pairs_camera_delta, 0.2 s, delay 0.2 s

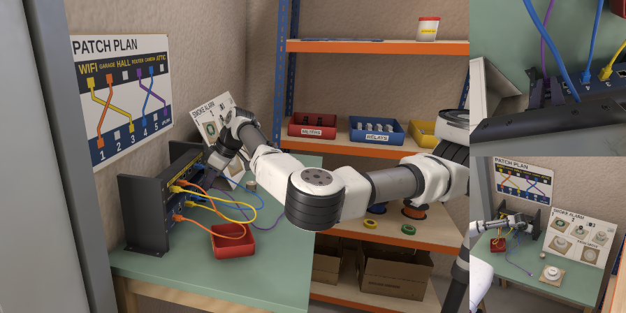R -79 82 945, -42 79 44, -28 35 -89, 12. Camera 1407, 0 -93 -37

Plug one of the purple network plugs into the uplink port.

position x=-12 y=-1 z=+3 rotation rx=+0.2 ry=-0.2 rz=+0.5 grip=-12
